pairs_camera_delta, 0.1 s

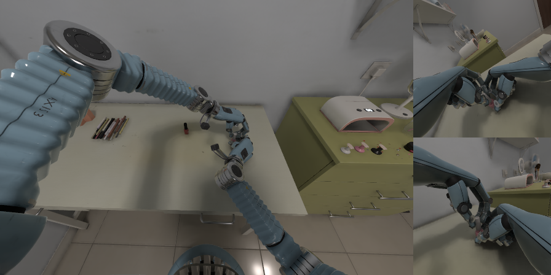R 128 19 639, -37 -7 93, 83 -47 30, 0, tips 17 72 128, 16 107 128, 6 64 80, -10 64 58, -22 63 51. L 127 -16 611, 0 67 74, -98 13 -12, 7, tips 17 -73 127, 27 -99 128, 7 -95 127, -9 -65 58, -22 -62 51. Camera 510, 0 -67 -74

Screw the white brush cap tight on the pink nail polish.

R: position x=+1 y=+0 z=+2 rotation rx=-0.1 ry=+0.1 rz=+0.1 grip=+1 thumb thumb_x=-1 thumb_y=+17 thumb_z=-7 index index_x=+3 index_y=-21 index_z=-6 middle middle_x=+1 middle_y=+0 middle_z=-5 ring ring_x=+0 ring_y=+0 ring_z=+0 little little_x=+1 little_y=+0 little_z=+0 | L: position x=+1 y=-1 z=+0 rotation rx=+0.0 ry=-7.4 rz=-8.2 grip=+12 thumb thumb_x=+0 thumb_y=+5 thumb_z=+1 index index_x=+0 index_y=-9 index_z=+0 middle middle_x=+0 middle_y=-12 middle_z=+0 ring ring_x=+0 ring_y=+1 ring_z=+2 little little_x=+0 little_y=+0 little_z=+2
